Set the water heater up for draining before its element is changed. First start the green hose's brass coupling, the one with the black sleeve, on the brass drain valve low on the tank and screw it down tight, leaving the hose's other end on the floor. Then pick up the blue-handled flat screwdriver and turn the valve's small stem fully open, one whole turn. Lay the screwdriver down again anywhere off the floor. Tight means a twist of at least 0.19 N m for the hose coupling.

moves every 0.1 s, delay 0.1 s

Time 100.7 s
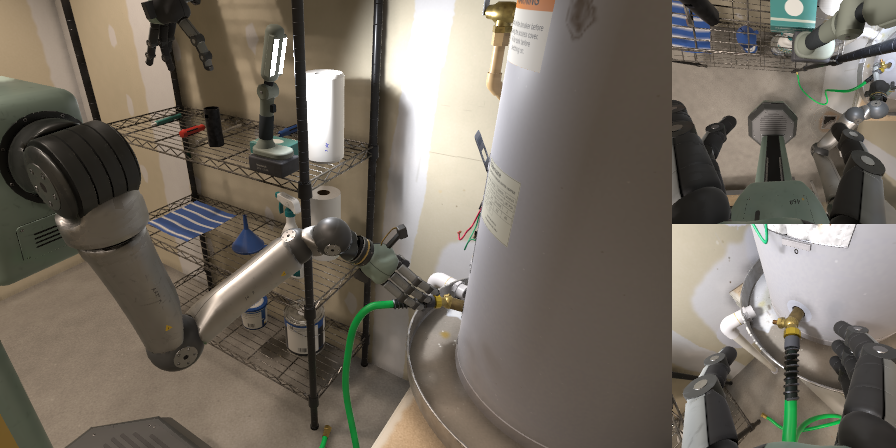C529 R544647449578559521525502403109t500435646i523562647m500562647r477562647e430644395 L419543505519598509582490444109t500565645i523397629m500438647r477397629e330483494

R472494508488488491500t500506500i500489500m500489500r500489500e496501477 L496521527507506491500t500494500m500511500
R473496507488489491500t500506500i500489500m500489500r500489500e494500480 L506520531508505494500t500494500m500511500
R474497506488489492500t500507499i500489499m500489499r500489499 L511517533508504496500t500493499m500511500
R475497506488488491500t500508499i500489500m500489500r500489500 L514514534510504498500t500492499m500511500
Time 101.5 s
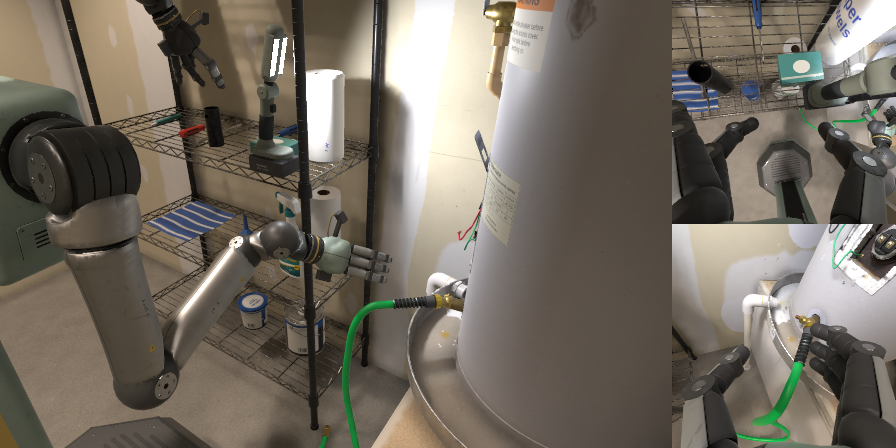C529 R522643456583547530550458424068t500451645i523537647m500537647r477537647e424645376 L424558532536589529572494431067t500549645i523397629m500464647r477397629e322493509

R481497504489489490500t500510500r500496500 L512509536513501499500t500491500m500504500e514503502
R481498503489489490500t500503500 L512510536513500499500t500491500m500502500
R481498503489490489500t500513498i500492499m500492499r500492499 L511510535513500498500t500489500
R482497504489490488500t500502500i500499500m500499500r500499500e502496484 L511512535512500498500t500496499m500507498
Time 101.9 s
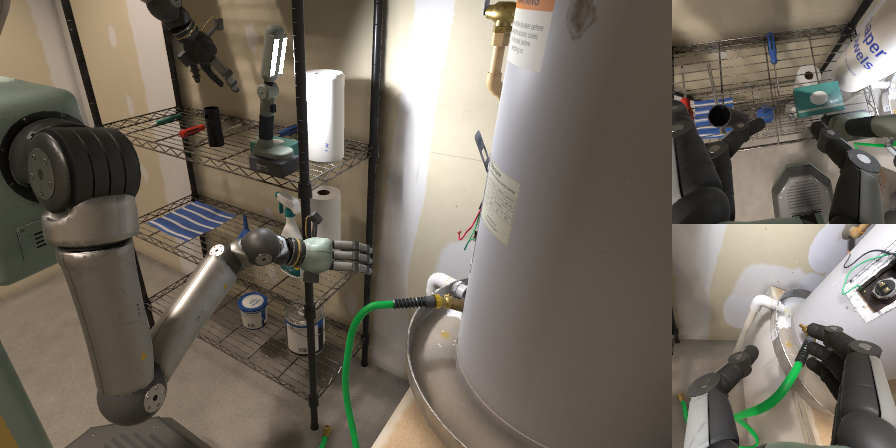C529 R513643458585539536553438442055t500461645i523534647m500534647r477534647e422643368 L429562549537582544571506429051t500539645i523397629m500470647r477397629e329494510

R483497504488490488500t500503500i500499500m500499500r500499500e504496484 L511514536510499499500t500487497i500503502m500521493r500503502
R484497504488490488500i500503500m500503500r500503500e503495485 L513516534508498499500t500498500i500501500m500499500r500501500
R486496504489491488500e503495485 L515518532507498500500t500497500i500499499m500498501r500499499
R486496503490491488500 L516520530504497500500t500501501m500488503
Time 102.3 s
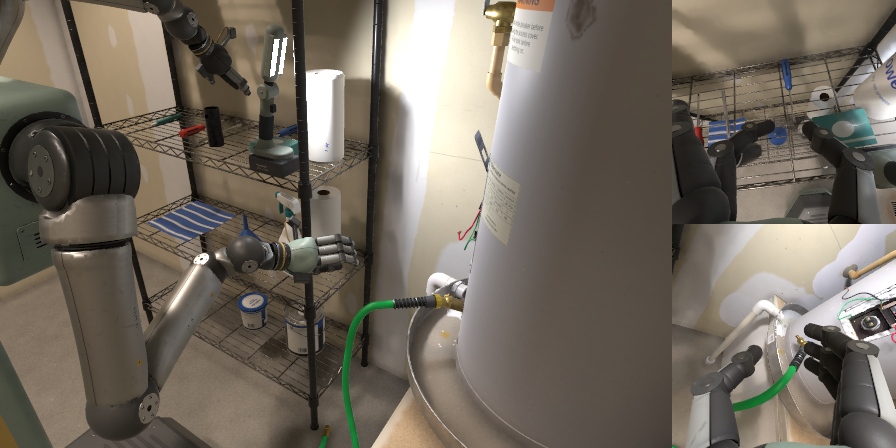C529 R506642460585531542548421463048t500465645i523532647m500531647r477531647e423642361 L435569564537574556571516432029t500530644i523400631m500483643r477400631e335499513

R486496503490491487500 L517522528500496501500e530523510
R486496503490491487500 L519524524496495502500
R486495504490491486500 L521527521492494503500
R487495503490491486500 L522526516490493504500
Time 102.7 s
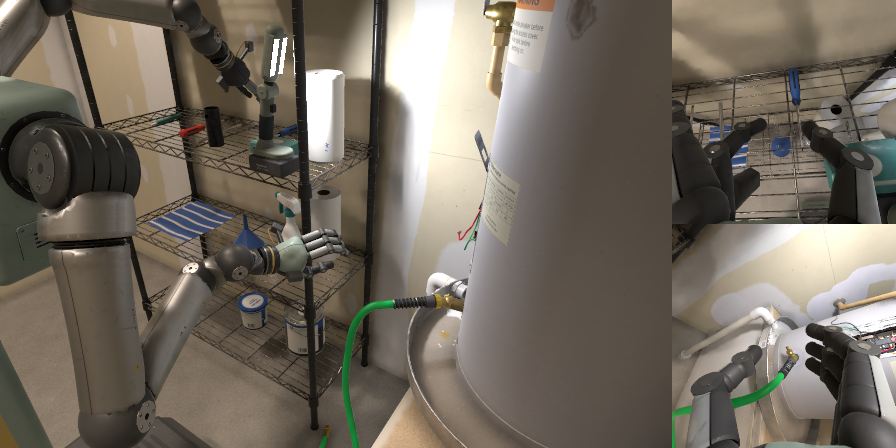C529 R500640462584523549536408482050t500465645i523533646m500533646r477533646e424639354 L442578577532575558575518436041t500531645i523397629m500472646r477397629e348508516

R488495503490491486500 L521524511490493504500
R489495503491492486500 L518519507491494503500e543535492
R489495503491492486500 L513516505494494502500
R488494504491492485500 L508514503496495501500
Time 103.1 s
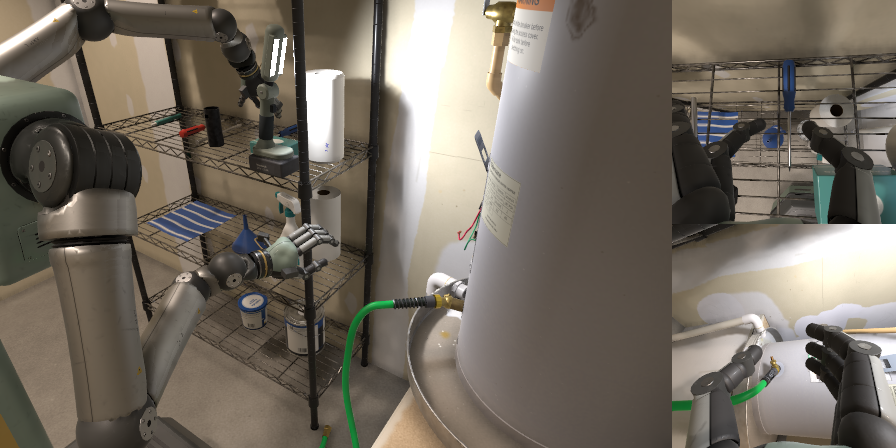C529 R495638464581514557517401500050t500465645i523533646m500533646r477533646e427636348 L452589582523584549580513441042t500531645i523397629m500471646r477397629e368521514

R488493504492492485500 L505510502499497500500
R490494502493494488500 L502506502500498500500
R495497501497497494500
hold
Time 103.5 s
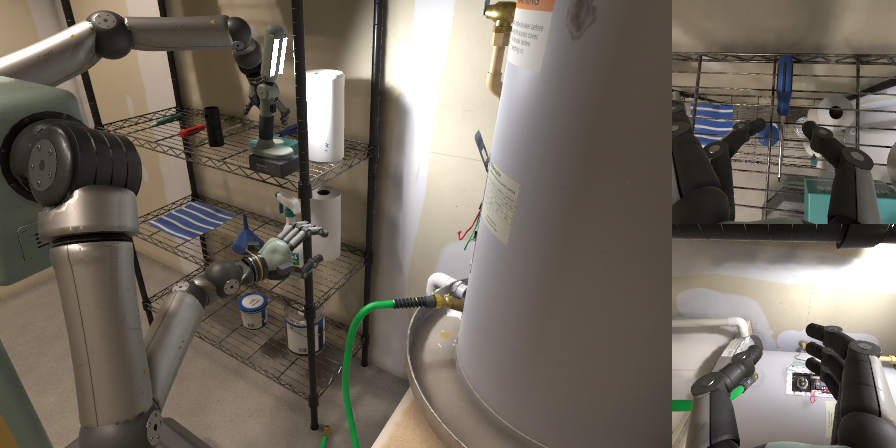C529 R491636465576506565496401513050t500465645i523533646m500533646r477533646e431633344 L455594583519586547583512445042t500531645i523397629m500471646r477397629e377528511

hold
hold
hold
L498499499
R500499499 L497498499
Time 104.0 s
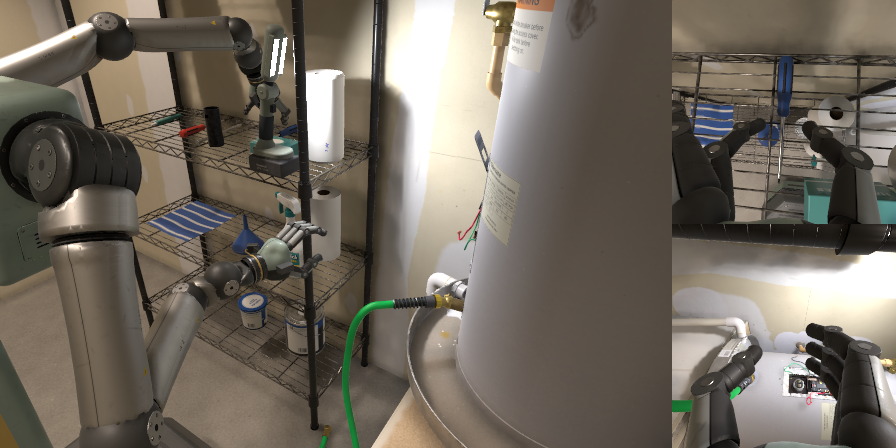C529 R490636466576505565494401514050t500465645i523533646m500533646r477533646e432633344 L455594584519586547583512445042t500531645i523397629m500471646r477397629e377528510

L496498499
R499500499
hold
hold
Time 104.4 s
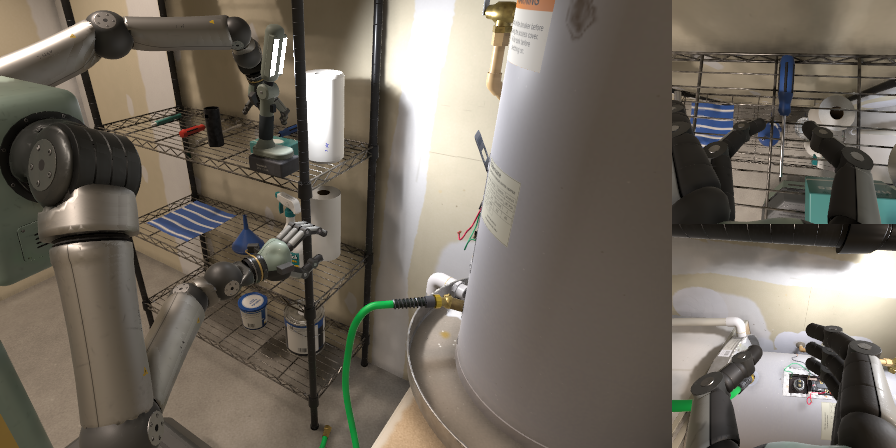C529 R490636465576505565494401514050t500465645i523533646m500533646r477533646e432633344 L455594583519586547583512445042t500531645i523397629m500471646r477397629e376528511

L501509504t500499500m500501500
L503518510t500496500m500504500
L503522512
L502519512t500499500m500501500
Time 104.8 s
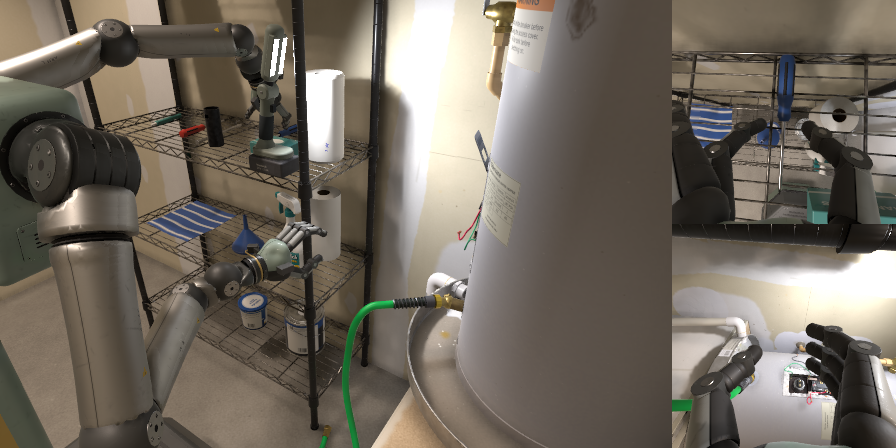C529 R490636465576505565494401514050t500465645i523533646m500533646r477533646e432633343 L456599586519586547583512445038t500529645i523397629m500473646r477397629e379532510

L501516509t500492498i500503502m500512497r500503502e515527494
L500511506t500499500i500501500m500501500r500501500
L499505502t500496499i500501500m500506499r500501500
Lt500501501i500498499m500496502r500498499
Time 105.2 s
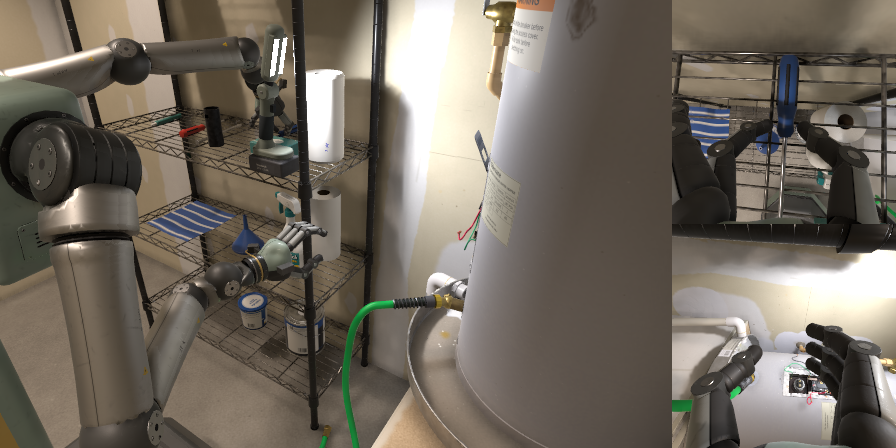C529 R491636465576505565494401514050t500465645i523533646m500533646r477533646e432633343 L457606590519586547583512445028t500525644i523399630m500479645r477399630e384541509

Li500499500r500499500
Li500499500m500497501r500499500
Lt500500501m500502500
L498500499t500496500m500505500
Lt500495500
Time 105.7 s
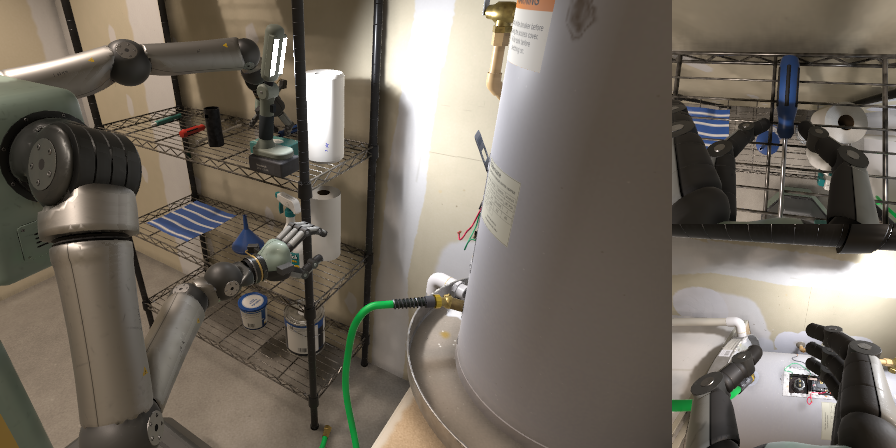C529 R490636465576505565494401514050t500465645i523533646m500533646r477533646e432633343 L457606590519586547583512445031t500526645i523397629m500477647r477397629e384542509

Lt500495500m500505500
Lt500495500m500505500
Lt500499500m500501500
L498499499t500491497i500501501m500515494r500501501
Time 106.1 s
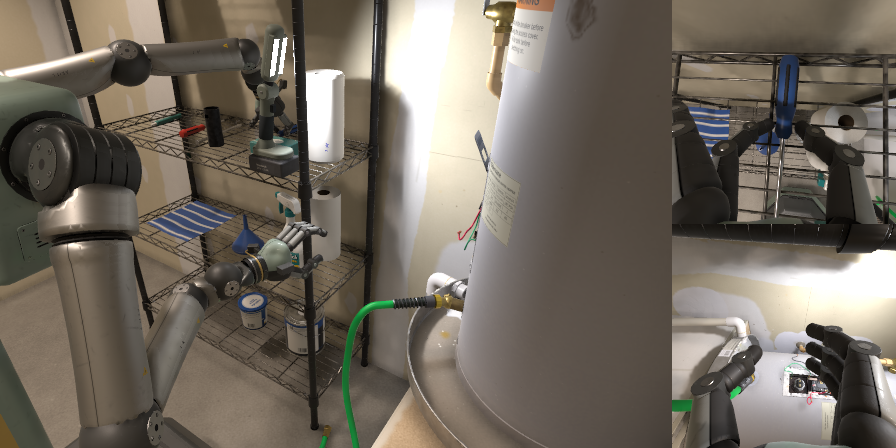C529 R491636465576505565494401514050t500465645i523533646m500533646r477533646e432633343 L457606590519586547583512445022t500522645i523398630m500481647r477398630e384542509

Lt500481492i500504503m500530485r500504503
Lt500473486i500507506m500540475r500507506
Lt500473486i500507505m500538477r500507505
Lt500471485i500506505m500539475r500506505
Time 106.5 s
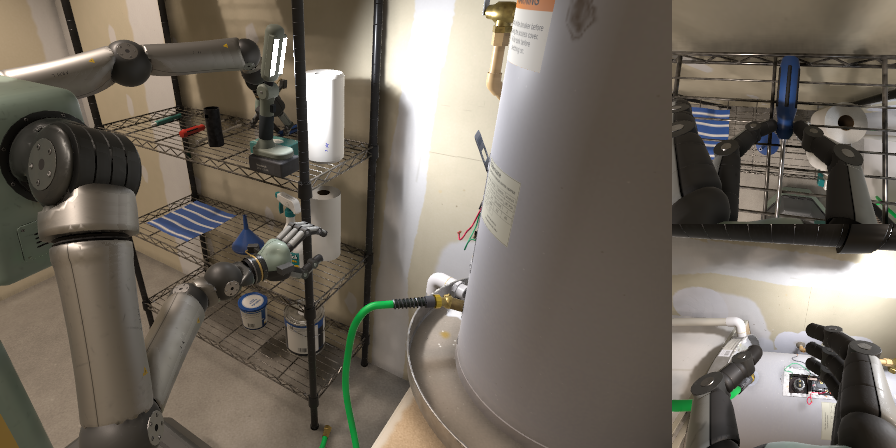C529 R491636465576505565494401514050t500465645i523533646m500533646r477533646e432633343 L457606590519586547583512445016t500519644i523401633m500485645r477401633e384542508

L498500499500499500500i500506505m500540474r500506505
Li500507504r500507504
L497500499i500505503r500505503
Li500504503r500504503
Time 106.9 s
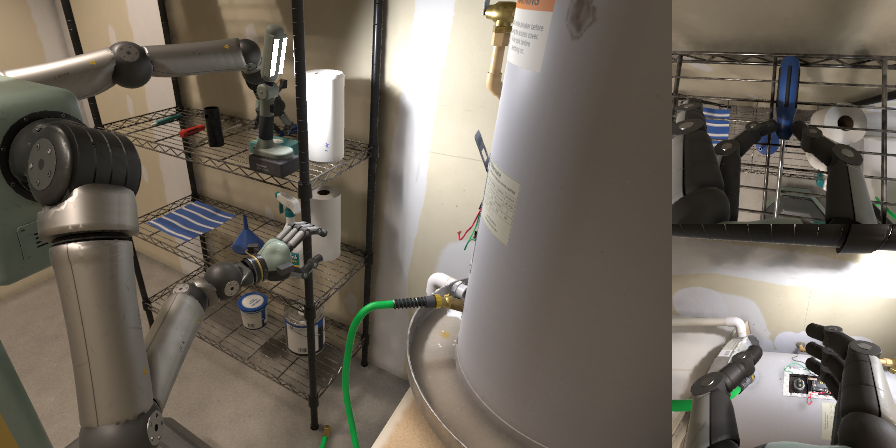C529 R491636465576505565494401514050t500465645i523533646m500533646r477533646e432633344 L458605590519586548583512446015t500518643i523409639m500485645r477409639e385543508

Li500507504r500507504
Li500505503r500505503
L497499499i500501500r500501500
L496493498i500501500r500501500
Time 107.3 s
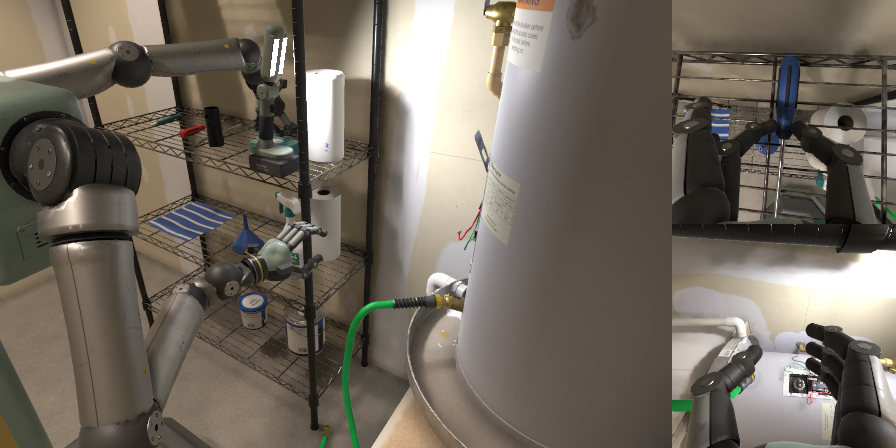C529 R491636465576505565494401514050t500465645i523533646m500533646r477533646e432633344 L457605590519586548583512446015t500518643i523416643m500485645r477416643e385543508

L495486496
L494481496t500474487i500504502r500504502
L493480495
L494481495t500475487i500504502m500541473r500504502
